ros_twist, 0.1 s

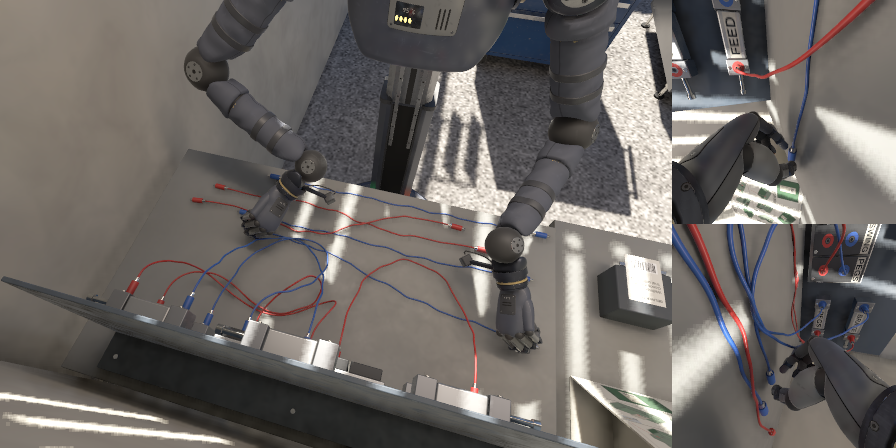R 398 -314 28, 4 -77 -64, 100 5 0, 11, tips 15 29 124, 15 65 126, 6 44 74, -10 40 66, -21 39 60. L 520 355 19, 22 73 -64, -96 28 0, 10, tips 15 -29 125, 15 -65 125, 7 -44 74, -10 -40 66, -22 -39 59. Base. Camera 780 11 848, -46 -13 -88, -24 97 -1

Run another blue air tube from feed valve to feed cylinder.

right_twist: {linear: {x: 0.006, y: 0.006, z: -0.061}, angular: {x: 0.00, y: 0.01, z: 0.07}}
right_gripper: {position: 0.011}
right_thumb: {thumb_x: 0.000, thumb_y: 0.000, thumb_z: 0.000}
right_index: {index_x: 0.000, index_y: 0.000, index_z: 0.000}
right_middle: {middle_x: 0.000, middle_y: 0.000, middle_z: 0.000}
right_ring: {ring_x: 0.000, ring_y: 0.000, ring_z: 0.000}
right_little: {little_x: 0.000, little_y: 0.000, little_z: 0.000}
left_twist: {linear: {x: -0.001, y: 0.002, z: -0.029}, angular: {x: 0.00, y: 0.00, z: 0.00}}
left_gripper: {position: 0.010}
left_thumb: {thumb_x: 0.000, thumb_y: 0.000, thumb_z: 0.000}
left_index: {index_x: 0.000, index_y: 0.000, index_z: 0.000}
left_middle: {middle_x: 0.000, middle_y: 0.000, middle_z: 0.000}
left_ring: {ring_x: 0.000, ring_y: 0.000, ring_z: 0.000}
left_little: {little_x: 0.000, little_y: 0.000, little_z: 0.000}
cmd_vel: {linear: {x: 0.000, y: 0.000}, angular: {z: 0.00}}
